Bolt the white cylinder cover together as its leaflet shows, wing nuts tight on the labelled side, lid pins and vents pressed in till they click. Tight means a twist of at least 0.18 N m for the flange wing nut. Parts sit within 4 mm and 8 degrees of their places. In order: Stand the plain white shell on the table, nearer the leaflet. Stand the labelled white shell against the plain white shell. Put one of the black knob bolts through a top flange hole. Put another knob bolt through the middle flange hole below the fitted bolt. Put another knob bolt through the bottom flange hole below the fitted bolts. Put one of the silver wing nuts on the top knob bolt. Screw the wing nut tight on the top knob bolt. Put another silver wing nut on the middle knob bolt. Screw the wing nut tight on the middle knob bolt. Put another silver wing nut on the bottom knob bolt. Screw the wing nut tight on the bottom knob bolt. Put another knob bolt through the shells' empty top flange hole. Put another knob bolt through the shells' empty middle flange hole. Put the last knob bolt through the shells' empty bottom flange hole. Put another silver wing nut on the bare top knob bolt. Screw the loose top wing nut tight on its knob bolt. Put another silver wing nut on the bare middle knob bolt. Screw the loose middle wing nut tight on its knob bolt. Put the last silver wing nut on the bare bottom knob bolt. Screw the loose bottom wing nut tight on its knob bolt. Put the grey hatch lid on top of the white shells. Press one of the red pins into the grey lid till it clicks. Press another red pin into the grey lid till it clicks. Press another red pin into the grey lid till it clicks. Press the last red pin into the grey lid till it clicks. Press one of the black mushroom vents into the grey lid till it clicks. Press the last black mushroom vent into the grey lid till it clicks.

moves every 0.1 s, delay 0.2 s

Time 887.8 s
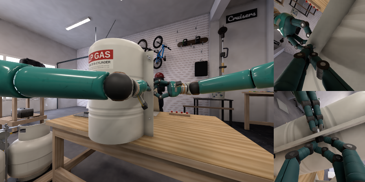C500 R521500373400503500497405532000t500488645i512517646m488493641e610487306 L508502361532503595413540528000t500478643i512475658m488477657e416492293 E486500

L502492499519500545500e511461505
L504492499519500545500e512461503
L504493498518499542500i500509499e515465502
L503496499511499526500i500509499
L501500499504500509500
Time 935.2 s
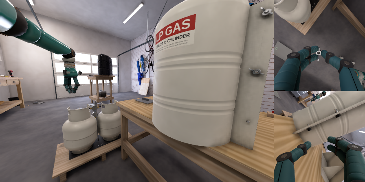C507 R626525297429500570525407526039t500471646i512528647m488527646e631497197 L394522396500600500596500473005t500512646i512490647m488489646e402458321 E534508

B494471538
B494473536
B494474534
B495476531
B495478528
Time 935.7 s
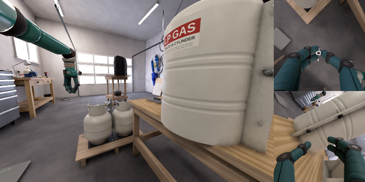C507 R626525297429500570525407526039t500471646i512528647m488527646e630497197 L394522396500600500596500473005t500512646i512490647m488489646e402458321 E534508

B495481525
B496483523
B497485520
B497487517
B497490514
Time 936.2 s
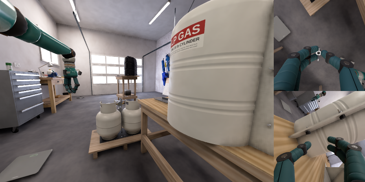C507 R626525297429500570525407526039t500471646i512528647m488527646e631497197 L394522396500600500596500473005t500512646i512490647m488489646e402458321 E534508

B498492511
B499494507
B499497504
hold
hold
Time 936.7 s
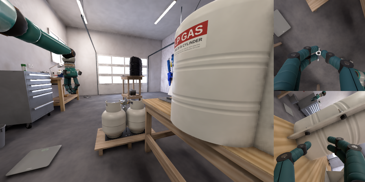C507 R626525297429500570525407526039t500471646i512528647m488527646e631497197 L394522396500600500596500473005t500512646i512490647m488489646e402458321 E534508

hold
hold
hold
hold
E495500
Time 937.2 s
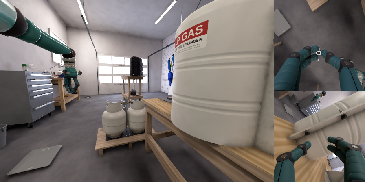C507 R626525297429500570525407526039t500471646i512528647m488527646e630497197 L394522396500600500596500473005t500512646i512490647m488489646e402458321 E534508

Lt500495499i500505498m500506498 E474497
E442493
E409489
E387487
E384487
E398489
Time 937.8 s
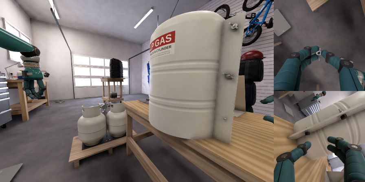C506 R603526328413500549518407531039t500471646i512528647m488527646e633498232 L353523362500600500600500500005t500513646i512491646m488490646e380458292 E519506

E430492
hold
hold
hold
Lt500493497m500504498
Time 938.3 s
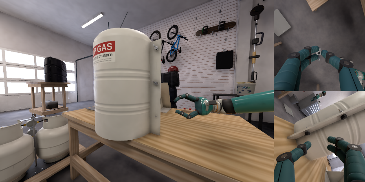C503 R550527361400500508503407536039t500471646i512528647m488527646e618499288 L309524287500600500591500542005t500513646i512491646m488491646e363460235 E494503

hold
hold
R499501500 L500501500
R494506499 L503505499499503501500t500495498i500503499
R487512498 L506511498497508501500
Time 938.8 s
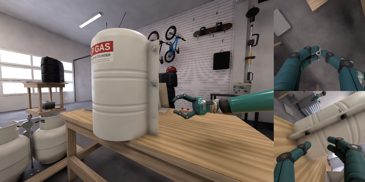C503 R549527362400500507502407536039t500471646i512528647m488527646e617499289 L308524285500600500590500543005t500513646i512491646m488490646e363460234 E494503

R478520497 L512521497495514502500m500504499
R472526497 L518530498493520503500t500496498m500503499
R476523497 L525537498493526504500
R484516498 L531542499493529504500i500502499
R492508499 L536543501494531503500
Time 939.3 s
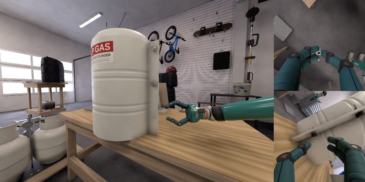C503 R538537361400500507503407536039t500471646i512528647m488527646e614505290 L314535284495600492598506518005t500513646i512491646m488490646e363459232 E494503

L540542504496531502500
L542539507498529501500
L545536508500528500500
L549534510502527500500t500496499
L550530511503526499500
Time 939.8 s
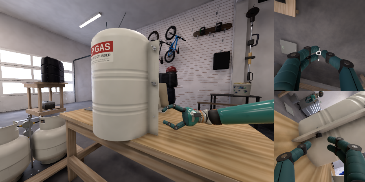C503 R535540360400500507502407536039t500471646i512528647m488527646e612508291 L335558286485598490591510461006t500513646i512490646m488490646e362459231 E494503

L551526511504524498500
L553524511505523498500
L553521512505522497500
L554519512506521497500
L554515512507519497500e500513510
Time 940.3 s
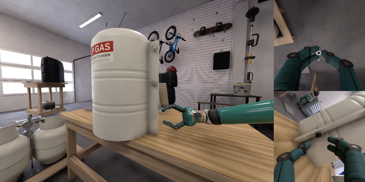C503 R535539360400500507502407536039t500471646i512528647m488527646e612508291 L364574292486599504564513424006t500513646i512490646m488490646e362465234 E494503

L555512512508518496500
L556509512508517496500
L556508511508516495500
L556505512509516495500
L556502512510515495500
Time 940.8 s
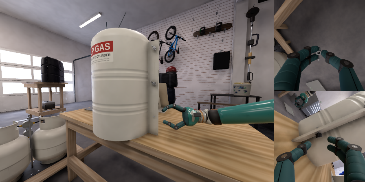C503 R536539360400500507502407536039t500471646i512528647m488527646e612508291 L394581300497598521534521409006t500513646i512490646m488490646e362474240 E494503

L556500511510514495500
L556498512510513495500e507525515
L555495512511513495500e508524515
L555492512511512494500e510525515
L555490512512511494500e511527514
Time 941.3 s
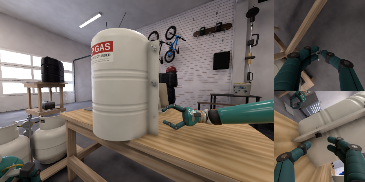C503 R535539360400500507502407536039t500471646i512528647m488527646e612508291 L426581307514591538511537408006t500513646i512490646m488490646e364488247 E494503

L554488513513511494500e513528514
L553486513513510494500e515528514
L552483514513509494500e517527514
L552480515514508493500e519528514
L550479515514507493500e521528513
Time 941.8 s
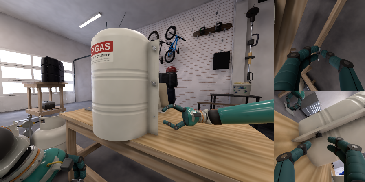C503 R536539360400500507502407536039t500471646i512528647m488527646e612508291 L457574315533578553498557418006t500513646i512490646m488490646e371503256 E494503

L549477515515507493500e523527513
L548474516515506493500e524525513
L547472517516505493500e527525513
L544471518517504493500e528524511
L542469520517502492500e530524510
